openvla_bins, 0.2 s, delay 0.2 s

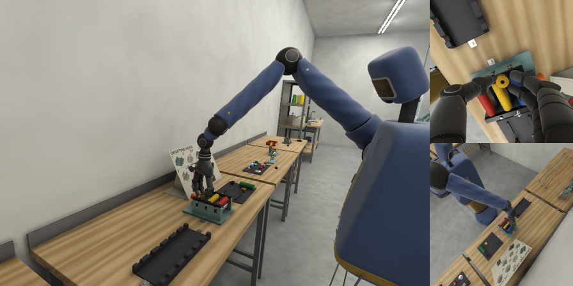R -57 248 1062, -5 98 21, -57 -20 80, 32, tips 0 -28 177, 15 26 178, -15 26 178. Base. Camera 1455, 5 -98 -21

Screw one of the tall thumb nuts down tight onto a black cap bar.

128 128 129 127 134 129 4 128 126 127 128 131 127 128 131 127 128 128 128
